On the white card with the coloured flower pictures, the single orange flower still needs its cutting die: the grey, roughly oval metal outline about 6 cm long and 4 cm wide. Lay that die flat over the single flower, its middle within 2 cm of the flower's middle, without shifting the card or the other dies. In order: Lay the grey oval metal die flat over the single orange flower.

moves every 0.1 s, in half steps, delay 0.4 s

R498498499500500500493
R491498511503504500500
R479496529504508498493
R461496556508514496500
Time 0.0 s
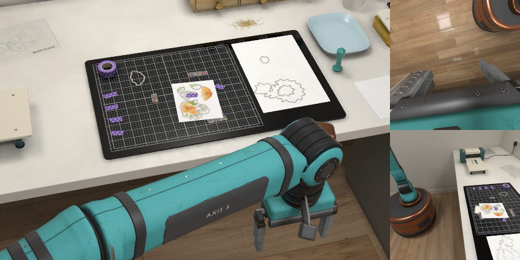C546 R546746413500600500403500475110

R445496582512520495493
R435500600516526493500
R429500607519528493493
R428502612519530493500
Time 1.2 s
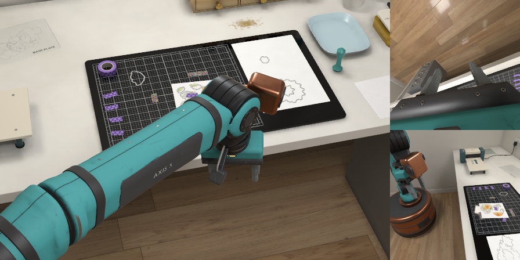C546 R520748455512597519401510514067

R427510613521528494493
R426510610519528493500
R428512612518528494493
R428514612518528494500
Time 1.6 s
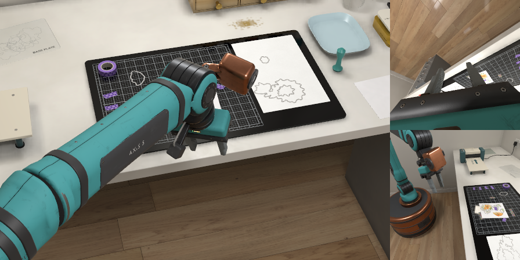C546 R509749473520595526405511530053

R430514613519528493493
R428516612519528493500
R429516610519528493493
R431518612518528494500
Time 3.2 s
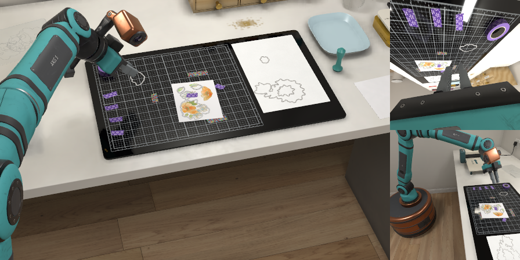C546 R464767553553577536444500583018

hold
hold
hold
hold
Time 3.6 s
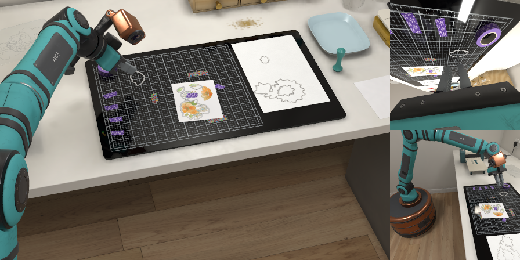C546 R463771558553577536444500583018

R498494496
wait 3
R500496497
R507500498500504500500
R513506497500512500500
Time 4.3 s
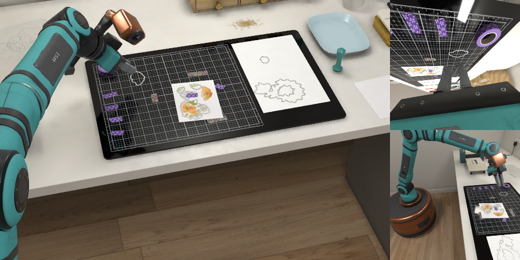C546 R463770558553577536444500583018

R518516500501522498500
R523524501501532498500
R523532501500538497500
R523536498500542497500
R517536498500532497500
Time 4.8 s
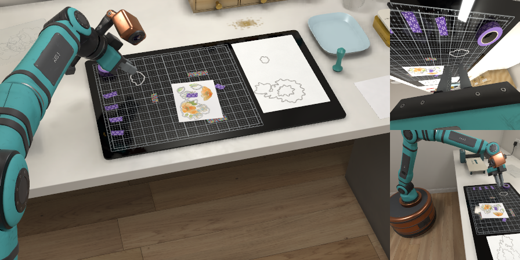C546 R465771558554577534447500585018

R510532498501520498500
R504524498
R500518497
R500510497
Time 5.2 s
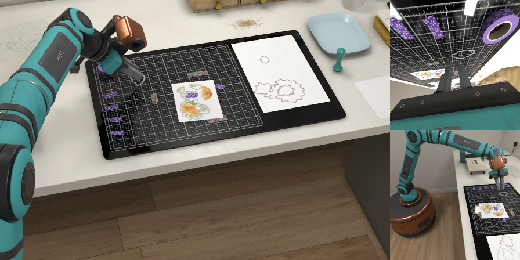C546 R468776558561576523464500593018

R500506497
hold
hold
hold
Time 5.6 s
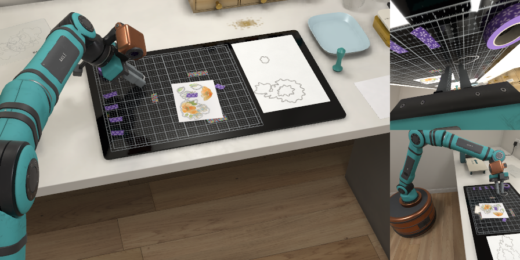C546 R470782558563576518472500596018

R499498494
R499496492
R499496489
R499498486
R499496486
R499498486
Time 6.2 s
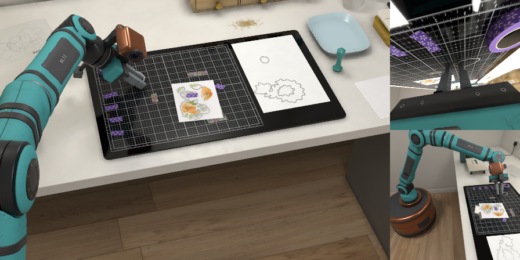C546 R470783558563576518472500596018

R500496487
R502496486
R502498486
R501498483
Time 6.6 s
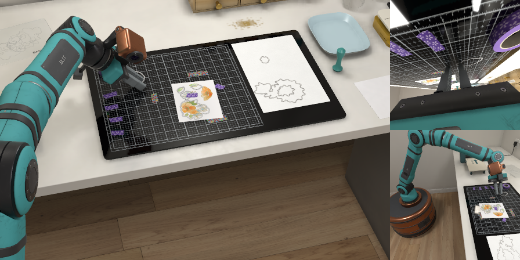C546 R470783556563576518472500596018

R501498483
R501498483
R503498481
R503498481
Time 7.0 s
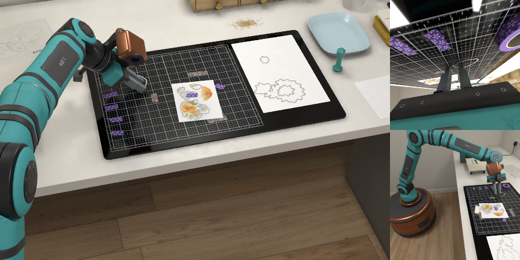C546 R470782554563576518472500596018

R503498481
R501498483
R501498483
R503498481
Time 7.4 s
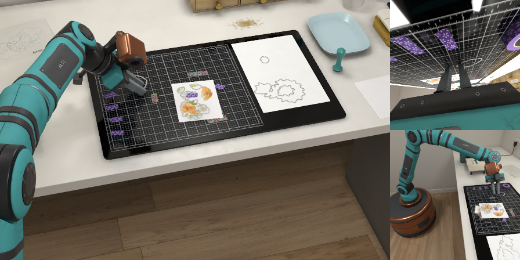C546 R470783552563575519472500596018

R503498481
R503498481
R503496481
R503496481
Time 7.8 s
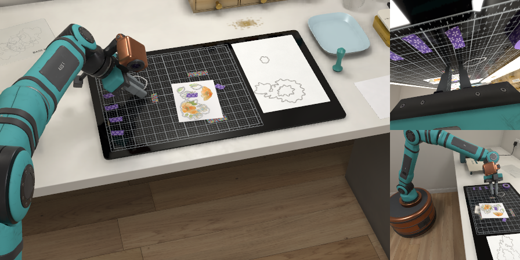C546 R471783549563575519472500596018

R503498481
R503498481
R501496483
R503498481
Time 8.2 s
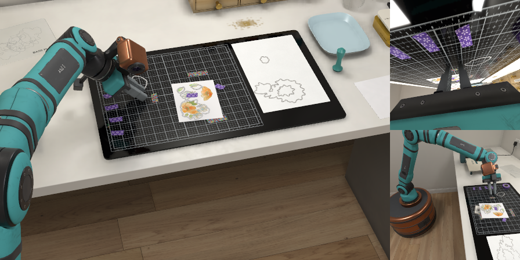C546 R471783546563575519472500596018

R503498481
R503498481
R503498481
R503498481
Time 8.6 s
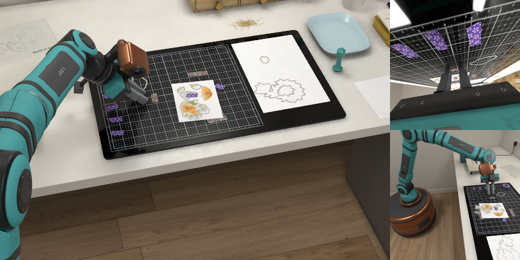C546 R472783543563576518472500596018

R503498481
R503498481
R501498480
R501498480
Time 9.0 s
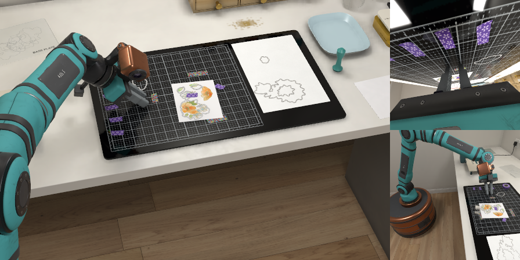C546 R472783541563575519472500596018

R501498480
R503498481
R503498481
R503498481
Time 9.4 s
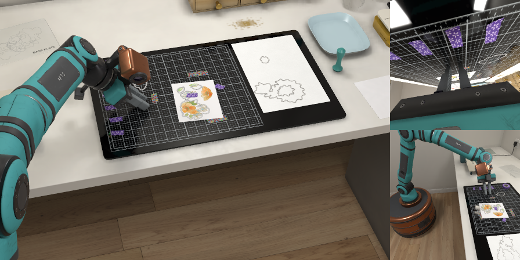C546 R473783538563575519472500596017

R501498483
R501498483
R501498483
R503498481
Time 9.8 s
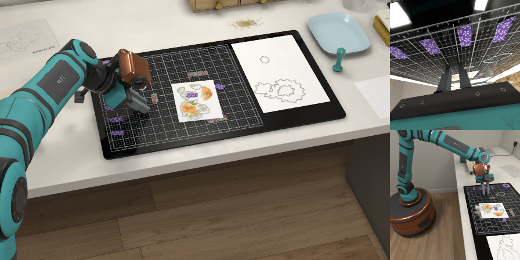C546 R473783535563575519472500596018

R501498480
R501498480
R503498481
R503496481
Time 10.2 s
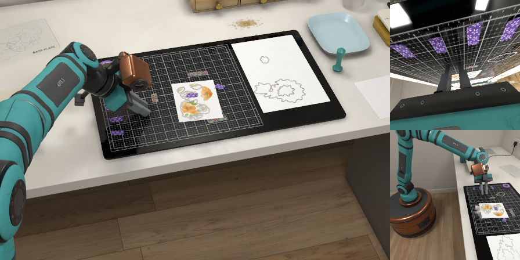C546 R474783533563575519472500596018

R503498481
R503498481
R501498483
R503498481
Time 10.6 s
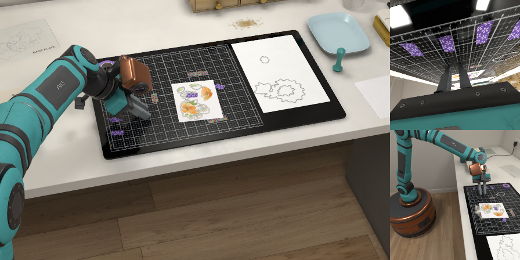C546 R474783530563575519472500596018

R501498480
R501498480
R501498483
R501498483
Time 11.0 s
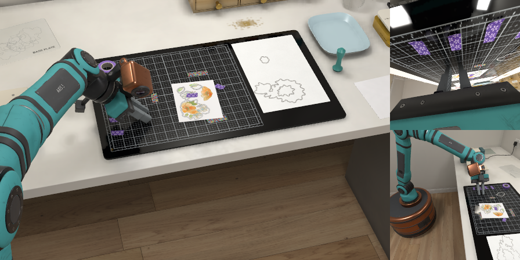C546 R475783527563575518472500596017

R503498481
R503498481
R503496481
R503498481
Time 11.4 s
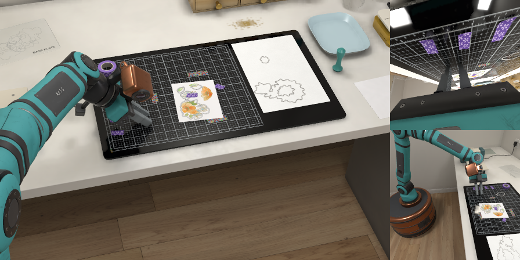C546 R475783524563575519472500596017

hold
hold
hold
hold
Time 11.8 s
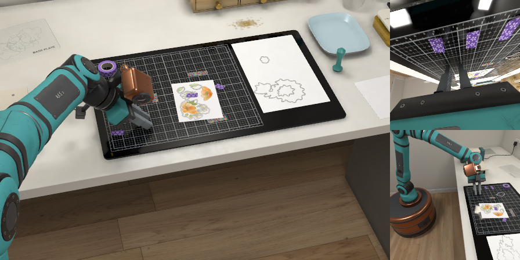C546 R476783522563575519472500596018

R498490499
R499482504
R497472516
R495468527
R493470546500498500500
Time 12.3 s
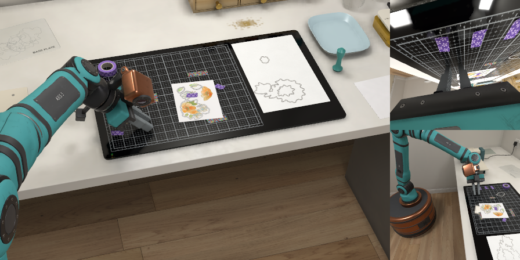C546 R476783520563576518472500596018

R492474563
R489482579500496500500
R487490593
R486498595501496498500
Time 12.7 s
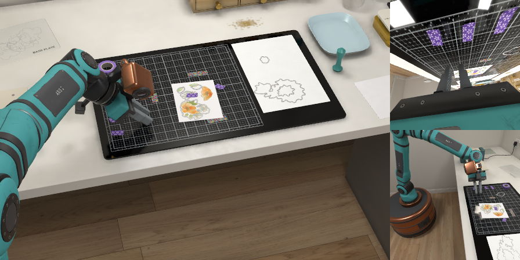C546 R476779524563576518472500596018

R487504591
R489512576
R493516562
R495522543
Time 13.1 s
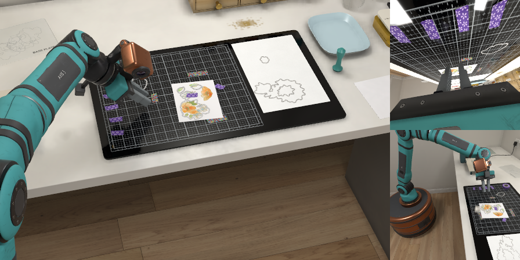C546 R474776538562576519471500596018

R497522526
R497518510
R497510503
hold
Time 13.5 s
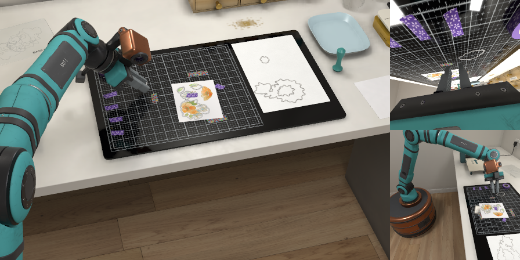C546 R472779551563576520470500595018

hold
hold
R499498494
R500498490
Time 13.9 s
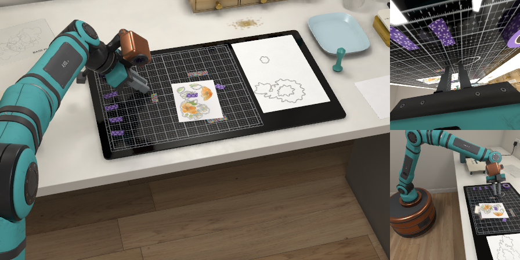C546 R472782554563575520470500595018

R500498487
R500498487
R499498489
R500498490
R500498490500502500500
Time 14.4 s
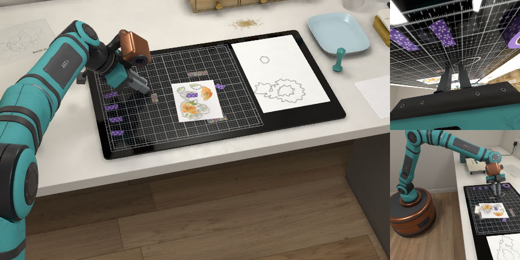C546 R472783553563575520469500595018

R500498490
R500498490500504500500
R499498489
R499498489499504502500
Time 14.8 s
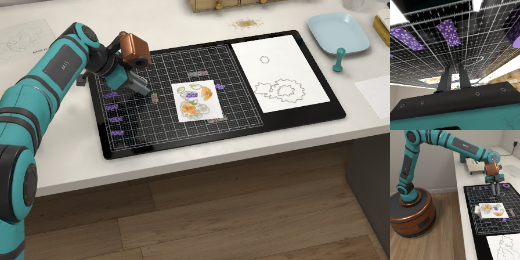C546 R472783552563575520469500595018

R499498489
R499498489500504500500
R500498487
R500498487500504500500
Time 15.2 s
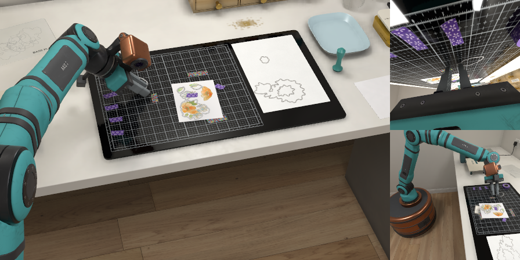C546 R473783550563575519471500596018

R500498487
R499498489
R499498489500502500500
R500498487
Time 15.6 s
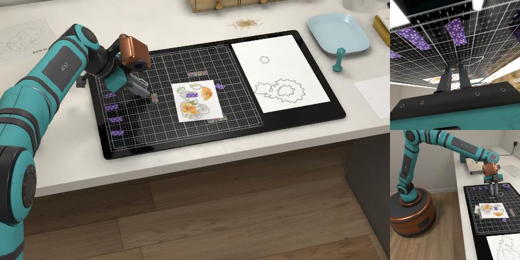C546 R473783549563575518473500596018

R500498487500504500500
R500498487
R500498487
R499498489499502502500
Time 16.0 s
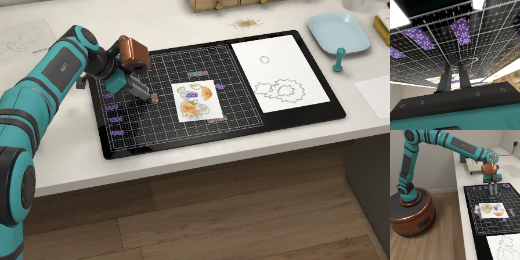C546 R473783547564575518474500596018

R499498489
R499498489
R500498487500502500500
R500498487
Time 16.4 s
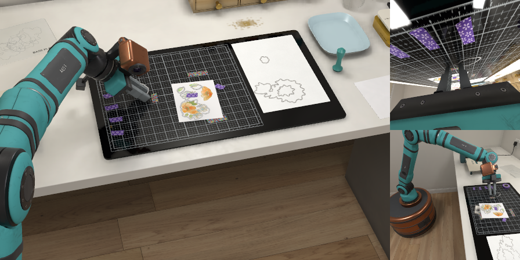C546 R473783546564575517475500597018

R500498490500504500500
R500498490
R500498490
R499498489
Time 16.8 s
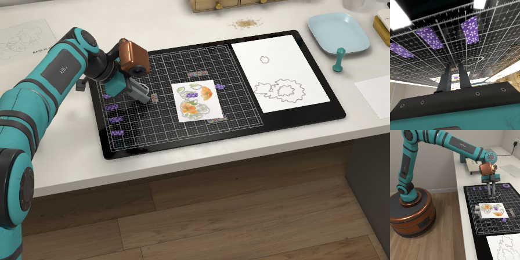C546 R473783544564575516476500597018

R500498487
R499498489500502500500
R499498489
R499498489
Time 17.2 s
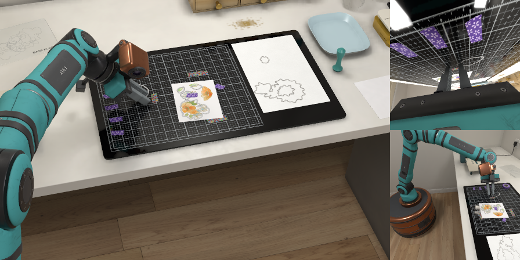C546 R473783543564575515477500597018

R500498487
R500498487500502500500
R500498487
R499498489
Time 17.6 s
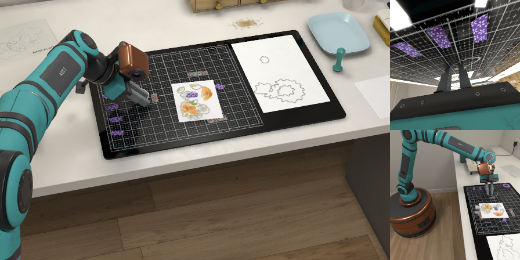C546 R473783541564575515478500598018

R499498489
R499498489
R500498490500502500500
R500498487
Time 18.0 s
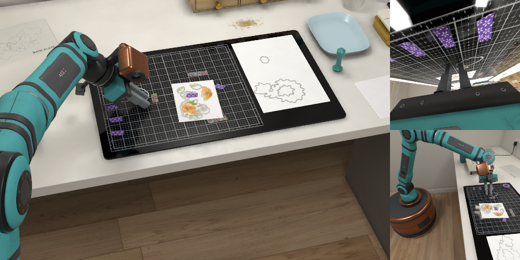C546 R473783540564575514479500598018

R502498488
R502498488
R500498490
R500498490
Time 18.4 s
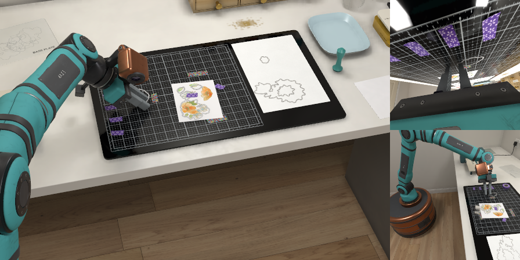C546 R473782538564575514479500598018

R499498489
R499498489
R500498487
R500498490
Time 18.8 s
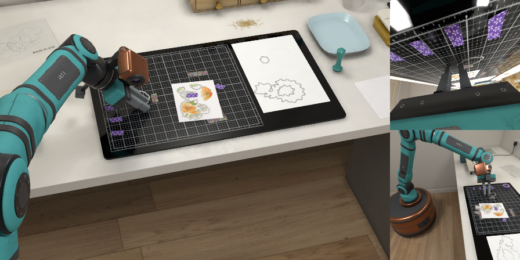C546 R474783537564575514480500598018

R502498488
R500498487
R500498487
R500498487
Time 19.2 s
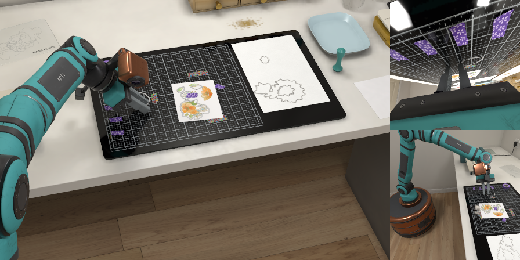C546 R474783535565575514480500598018

R500498487
R502498488
R500498490
hold
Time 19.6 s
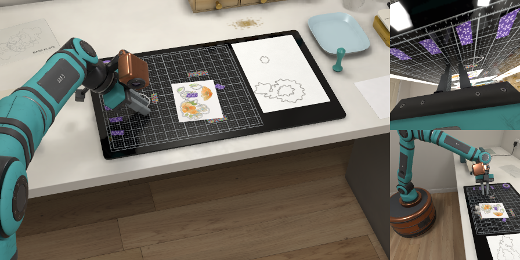C546 R474783534564575514479500598018

hold
hold
R499498494
R501498493
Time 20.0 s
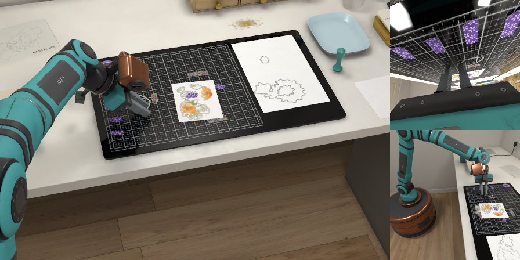C546 R474783532564575514480500598018

R500498490
R500498490
R500498490
R499498489
R500498487
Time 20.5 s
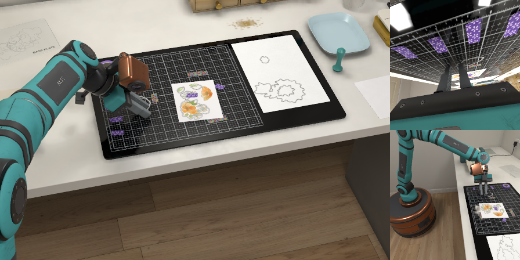C546 R474783531564575514480500598018

R500498487
R502498488
R500498490
R500498490
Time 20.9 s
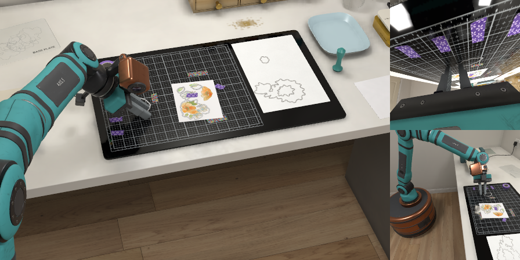C546 R475783530564575514480500598018

R500498487
R500498487
R500498487
R500498490
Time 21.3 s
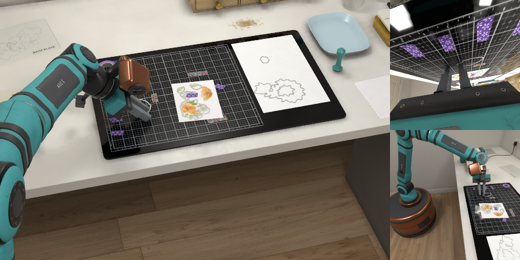C546 R475783529564575514480500598018

R500498490
R500498490
R500498487
R502498488
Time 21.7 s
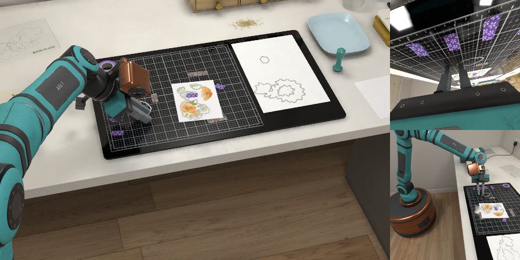C546 R475783527564575514480500598018

R502498488
R500498490
R499498489
R499498489
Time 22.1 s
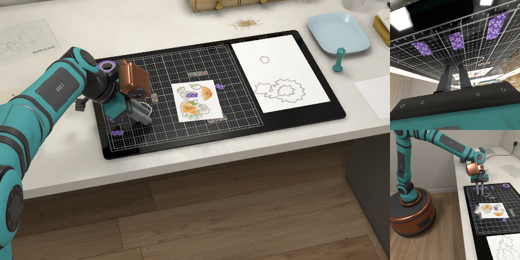C546 R475782525565575514480500598018

R500498487
R502498488
R502498488
R500498490
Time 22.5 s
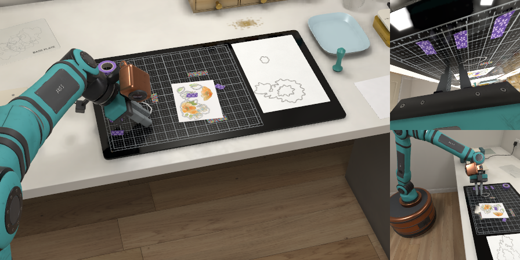C546 R475783524564575514480500598018

R500498490
R500498490
R500498487
R500498487
